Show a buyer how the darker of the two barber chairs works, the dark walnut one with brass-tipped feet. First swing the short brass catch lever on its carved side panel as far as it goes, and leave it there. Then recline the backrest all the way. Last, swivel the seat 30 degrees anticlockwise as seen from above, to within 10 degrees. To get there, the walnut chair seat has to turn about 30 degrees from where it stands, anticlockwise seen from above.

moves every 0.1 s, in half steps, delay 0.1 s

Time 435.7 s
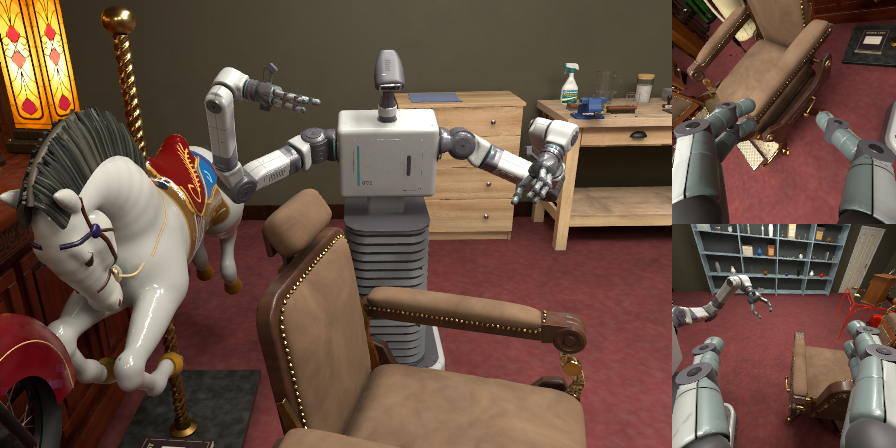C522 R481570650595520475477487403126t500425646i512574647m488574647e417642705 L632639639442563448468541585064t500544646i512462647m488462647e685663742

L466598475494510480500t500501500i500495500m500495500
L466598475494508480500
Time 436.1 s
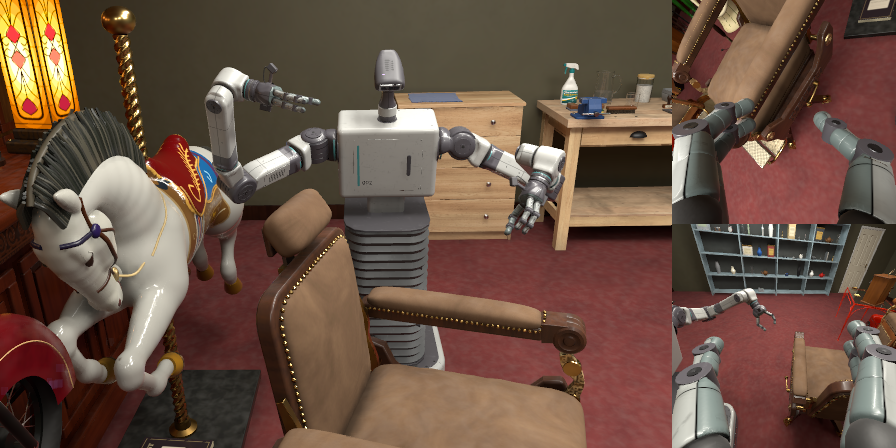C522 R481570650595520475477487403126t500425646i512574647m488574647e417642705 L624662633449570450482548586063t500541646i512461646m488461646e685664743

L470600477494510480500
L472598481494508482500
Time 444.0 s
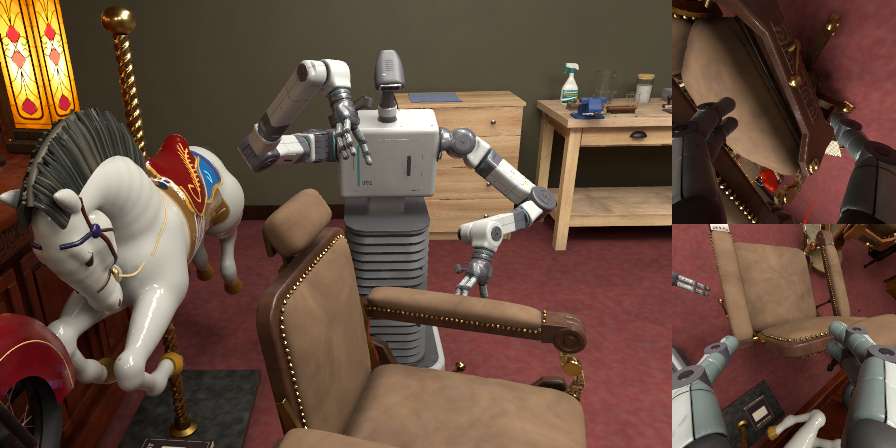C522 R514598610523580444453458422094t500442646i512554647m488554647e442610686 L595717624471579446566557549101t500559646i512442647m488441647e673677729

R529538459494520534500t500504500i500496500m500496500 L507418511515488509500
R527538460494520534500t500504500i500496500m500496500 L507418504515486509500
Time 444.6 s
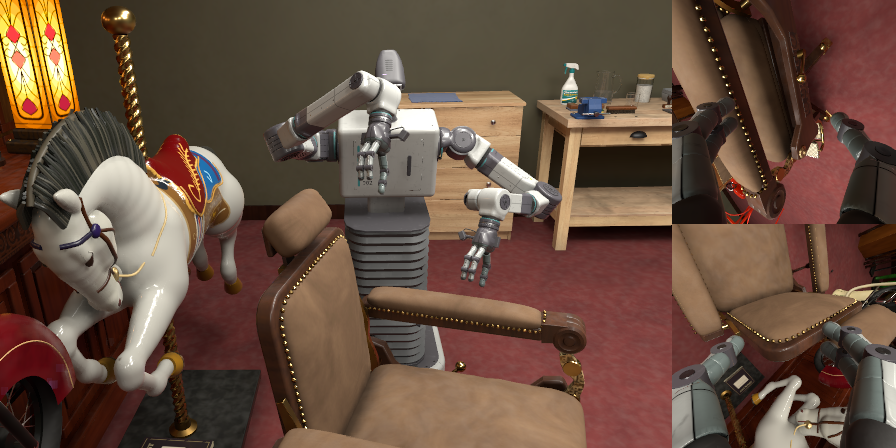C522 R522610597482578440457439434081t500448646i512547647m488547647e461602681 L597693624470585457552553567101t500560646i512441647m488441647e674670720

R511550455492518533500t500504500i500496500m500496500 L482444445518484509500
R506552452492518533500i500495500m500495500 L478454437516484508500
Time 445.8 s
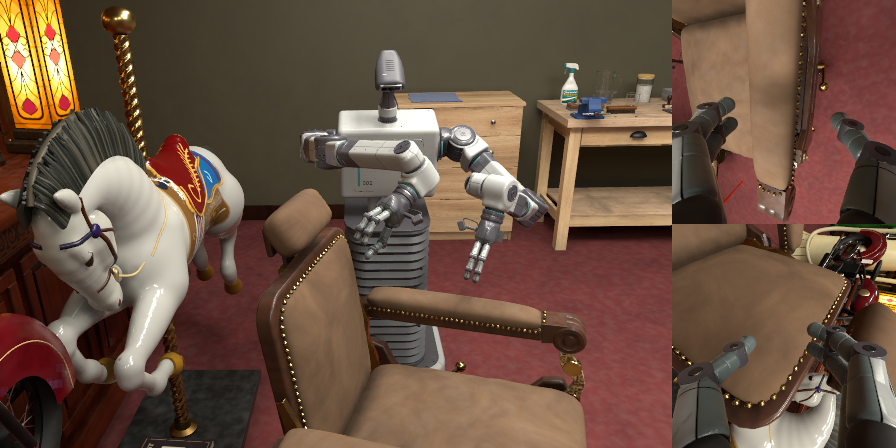C522 R515639568438554443475417450052t500462646i512531647m488531647e495610678 L590678600469590470533540586101t500560646i512441647m488441647e652666693

Rt500506500i500494500m500494500
Rt500506500i500494500m500494500
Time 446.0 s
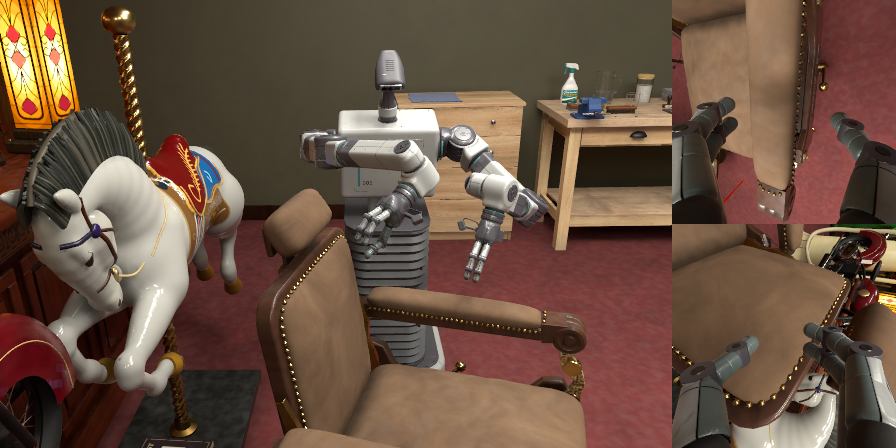C522 R516639568438554443475417450046t500465646i512528647m488528647e495610678 L590678600469590470533540586101t500560646i512441647m488441647e652666693

Rt500506500i500494500m500494500
Rt500506500i500494500m500494500
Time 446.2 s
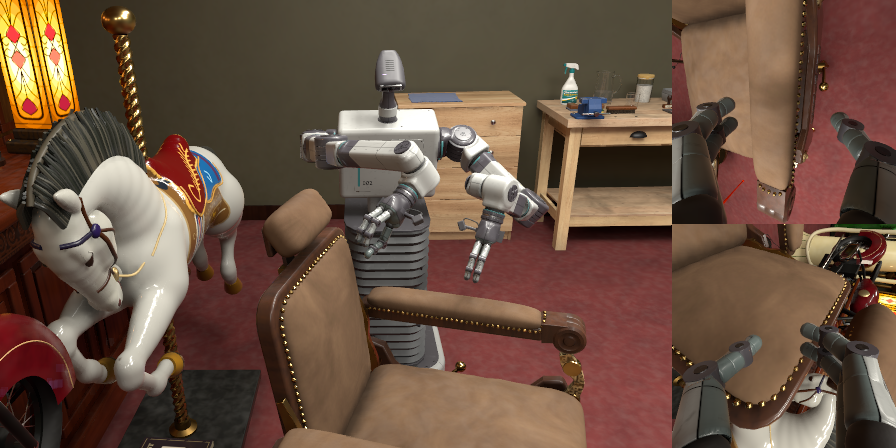C522 R516640568438554443475417450038t500468646i512524647m488524647e495610678 L590678600469590470533540586101t500560646i512441647m488441647e652666693

R496496507t500506500i500494500m500494500 L498496503
R495494509t500506500i500494500m500494500 L495496504
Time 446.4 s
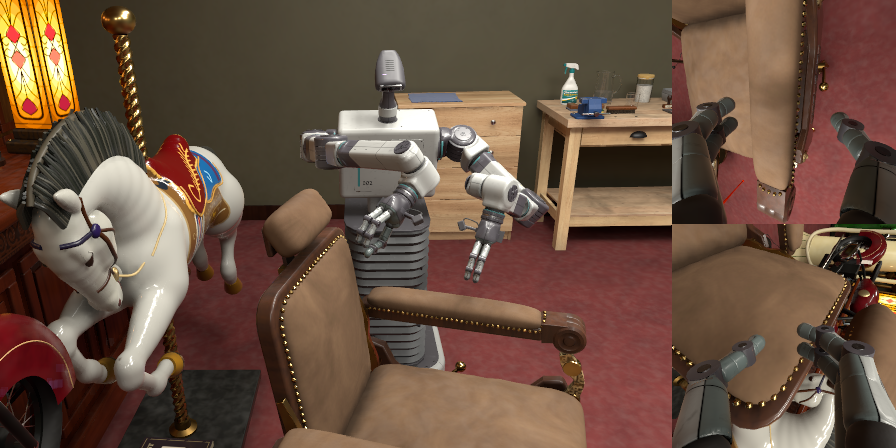C522 R516640568438554443475417450033t500471646i512522647m488522647e495610678 L590678600469590470533540586101t500560646i512441647m488441647e652666693

R495494509t500506500i500494500m500494500
Rt500506500i500494500m500494500
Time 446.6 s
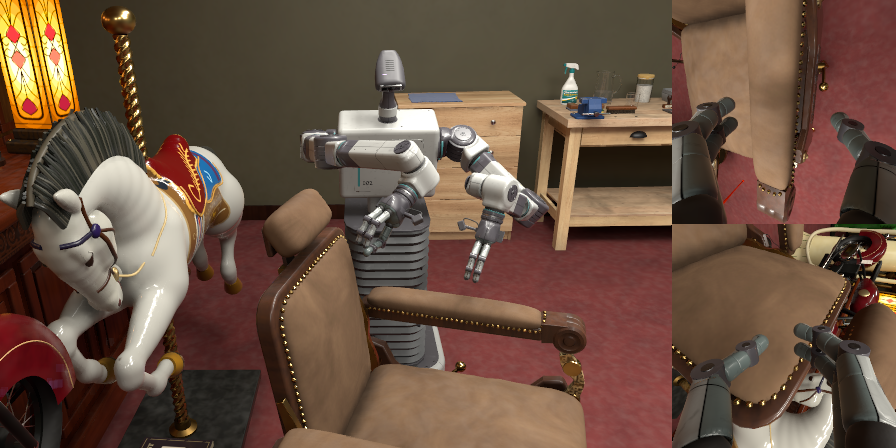C522 R516639568438554443475417450025t500476646i512517647m488517647e495610678 L590678600469590470533540586101t500560646i512441647m488441647e652666693

R494496506t500506500i500494500m500494500
Rt500506500i500494500m500494500
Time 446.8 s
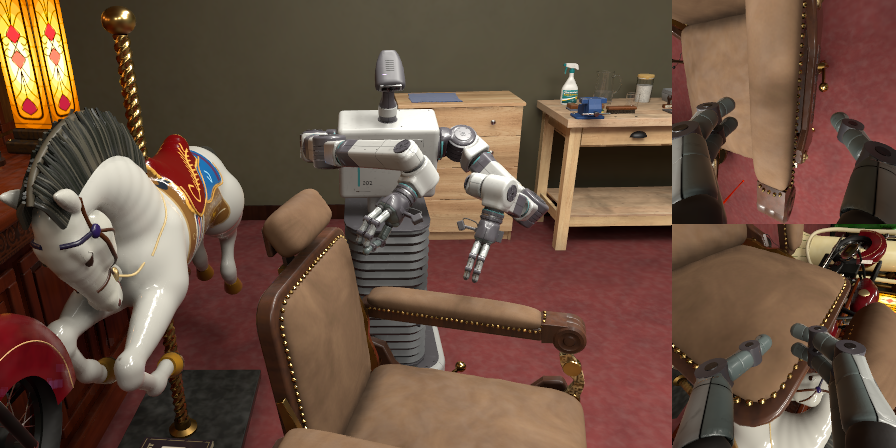C522 R515639569438554443475417450018t500479646i512514647m488514647e494610678 L589678600469590470533540586101t500560646i512441647m488441647e652666693

Rt500506499i500494499m500494499
Rt500506499i500494499m500494499
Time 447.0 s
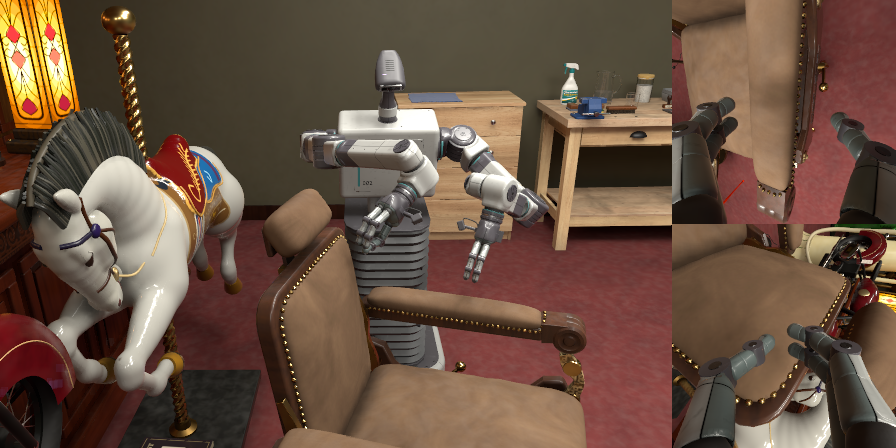C522 R515639569438554443475417450011t500483646i512511647m488511647e494610678 L589678600469590470533540586101t500560646i512441647m488441647e652666693

Rt500506500i500495500m500495500
R489498507t500505500i500497500m500497500
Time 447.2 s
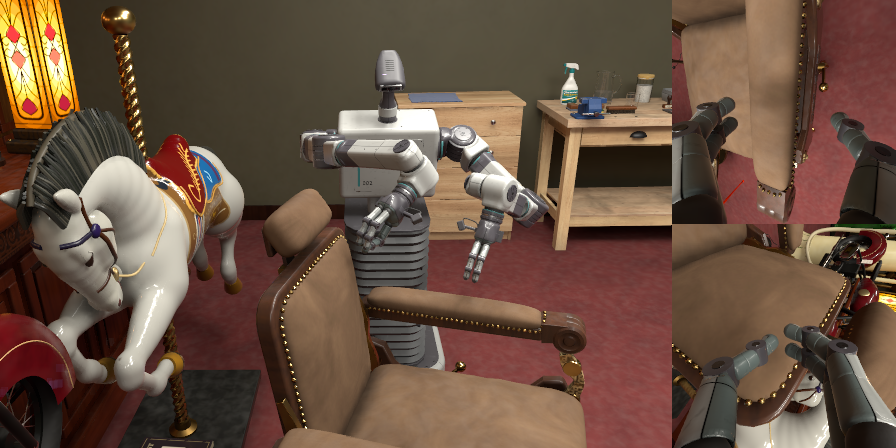C522 R515639569438554443475417450004t500486645i512507647m488507647e494610678 L589678600469590470533540586101t500560646i512441647m488441647e652666693

R468502513t500505500
R449506518t500505500
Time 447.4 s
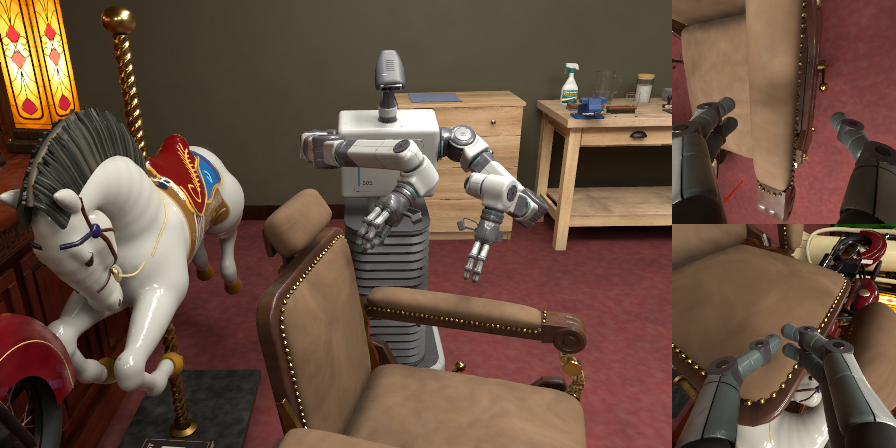C522 R515639569438554443475417450000t500489646i512505647m488505647e493610678 L589678600469590470533540586101t500560646i512441647m488441647e652666693

R443508521t500505498i500495498m500495498
R450506521t500512494i500489495m500489495
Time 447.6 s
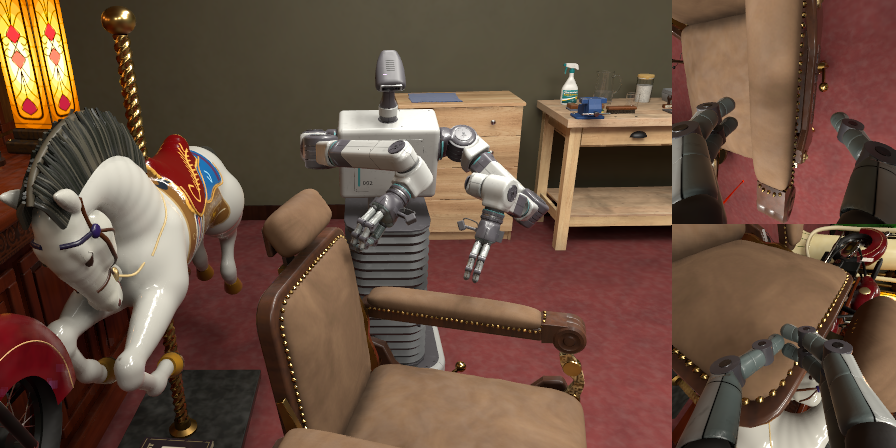C522 R510640570438553443475417450000t500492645i512505647m488505647e485610677 L589678600469590470533540586101t500560646i512441647m488441647e652666693

R455502520502502497500t500518489i500484492m500484492
R462500516503502495500t500515492i500488494m500488494
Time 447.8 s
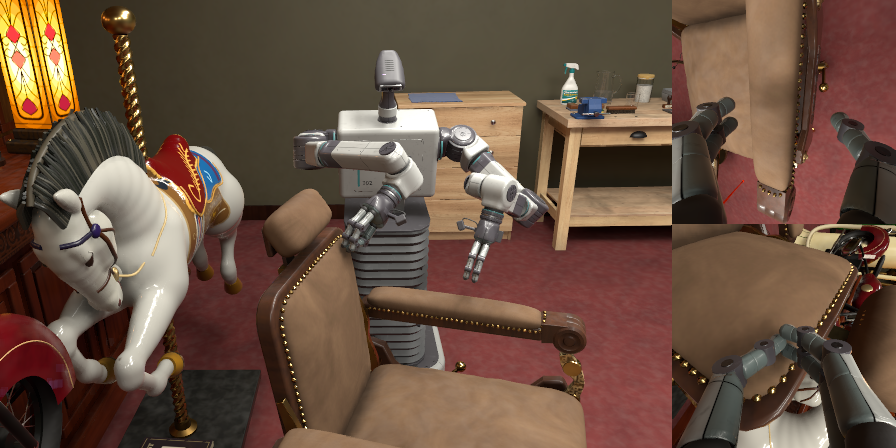C522 R505641572438554443475417450000t500494645i512502646m488502646e478610677 L589678600469590470533540586101t500560646i512441647m488441647e652666693

R452506517503504495500t500507496i500494497m500493497
R442510518503506495500t500501500i500499500m500498500 L492494502500500500500
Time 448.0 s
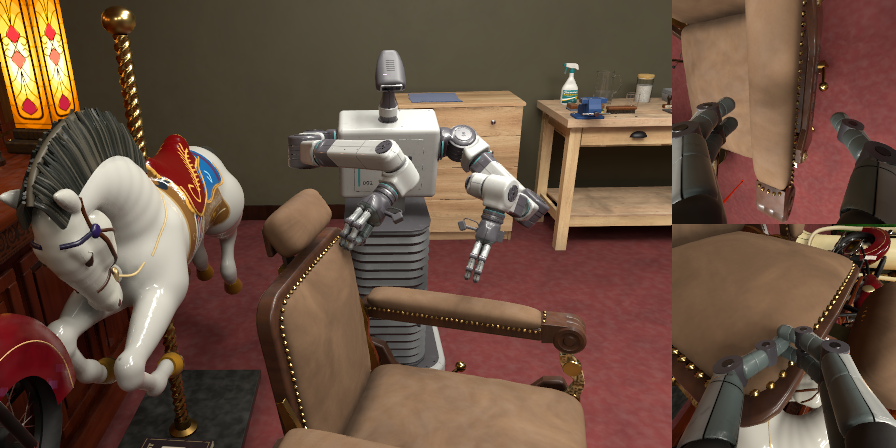C522 R505640573440555442474418449000t500497643i512501645m488502645e474609677 L590678600469590470532540586101t500560646i512441647m488441647e653666693

R431512517505508496500t500498500i500501500m500499500 L489494503
R422514516505508496500t500498500 L486494503
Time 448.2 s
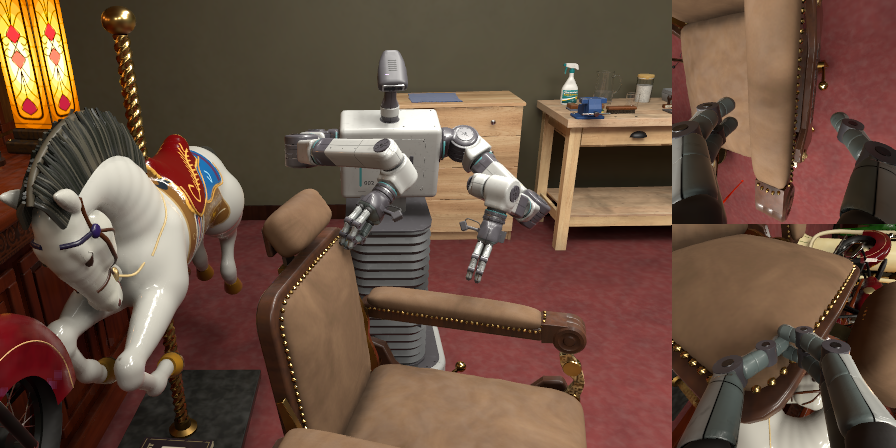C522 R505640574441556441474418449000t500496644i512502646m488503645e471609677 L591678600468590470532540586101t500560646i512441647m488441647e652666693

R422520513506508494500i500499500m500496501
R431522509506508494500t500497502i500495498m500492498
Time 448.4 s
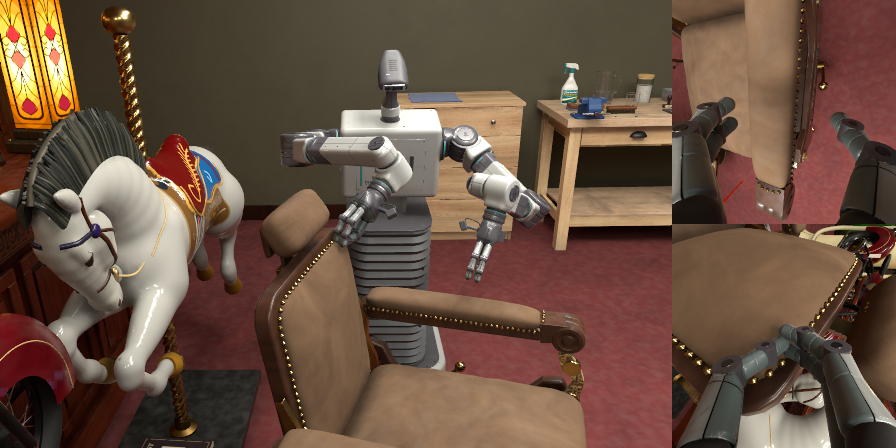C522 R501640576442557442472419448000t500499641i512504646m488507647e467608678 L590678600468590470532540586101t500560646i512441647m488441647e652666693

R430524511507510497500
R431526514508510495500t500497503i500494498
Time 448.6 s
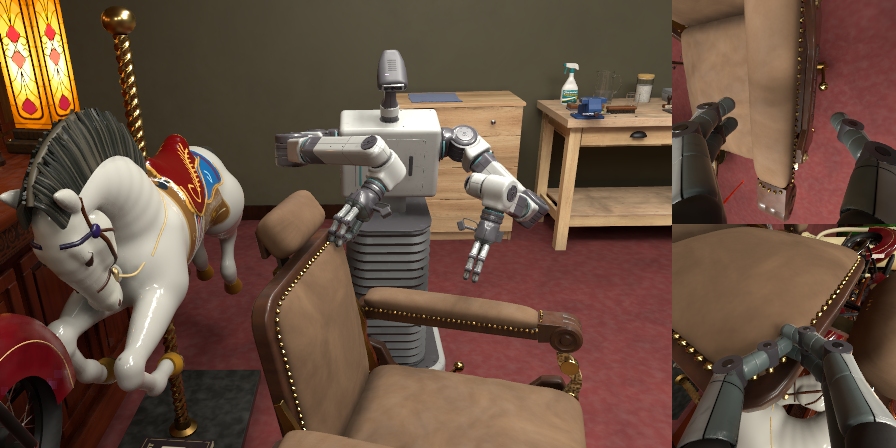C522 R498640576443559442471420448000t500500640i512504647m488507647e464609679 L589678600468590470532540586101t500560646i512441647m488441647e652666692

R429528517506508494500
R426530518507508493500
